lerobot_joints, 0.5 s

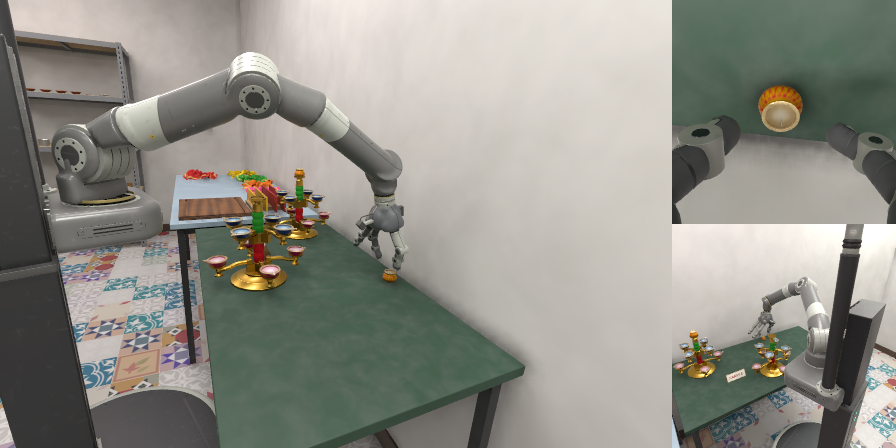R joints 49 63 39 71 -55 57 -100, 718 -312 85, 19 -1 -98, 18 98 3, 63, tips 0 -44 176, 30 125 157, 0 42 178, -30 124 157. Torso joints 733. Base. Camera -24 -896 455, 64 71 -28, 75 -66 5
{"j1.pos": 48.7, "j2.pos": 62.7, "j3.pos": 39.1, "j4.pos": 71.0, "j5.pos": -55.0, "j6.pos": 57.2, "j7.pos": -100.1, "grip.pos": 42, "thumb_x.pos": 0.0, "thumb_y.pos": -44.4, "thumb_z.pos": 176.0, "index_x.pos": 30.3, "index_y.pos": 124.7, "index_z.pos": 157.0, "middle_x.pos": 0.0, "middle_y.pos": 42.3, "middle_z.pos": 178.2, "ring_x.pos": -30.3, "ring_y.pos": 124.3, "ring_z.pos": 156.8, "t1.pos": 733.3, "forward.pos": 0.0, "left.pos": 0.0, "turn_left.pos": 0.0}

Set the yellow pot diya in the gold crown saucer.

{"j1.pos": 48.6, "j2.pos": 63.5, "j3.pos": 39.1, "j4.pos": 70.0, "j5.pos": -55.1, "j6.pos": 56.4, "j7.pos": -100.6, "grip.pos": 42, "thumb_x.pos": 0.0, "thumb_y.pos": -44.5, "thumb_z.pos": 176.0, "index_x.pos": 30.3, "index_y.pos": 124.7, "index_z.pos": 157.2, "middle_x.pos": 0.0, "middle_y.pos": 42.7, "middle_z.pos": 178.3, "ring_x.pos": -30.3, "ring_y.pos": 124.2, "ring_z.pos": 156.9, "t1.pos": 733.3, "forward.pos": 0.0, "left.pos": 0.0, "turn_left.pos": 0.0}
